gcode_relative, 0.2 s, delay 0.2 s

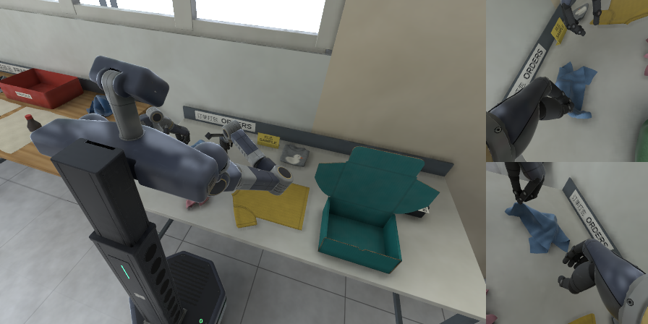R 509 -79 108, 0 0 -100, 83 56 0, 28, tips 15 26 124, 21 68 125, 4 68 125, -13 69 122, -28 71 109. L 502 154 81, -1 -1 -100, -70 71 0, 0, tips 15 -45 125, 21 -50 126, 7 -46 125, -12 -47 122, -28 -49 110. Base. Camera -417 -473 923, 72 22 -66, 33 -94 4

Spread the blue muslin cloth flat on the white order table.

T1 G91 G1 X0.6 Y28.1 Z-9.8 A0.0 B-0.1 C-1.3 S28.2
T2 M100 (thumb) -2.2 17.2 7.8
T2 M100 (index) 1.2 -10.1 4.2
T2 M100 (middle) -0.6 -6.2 2.5
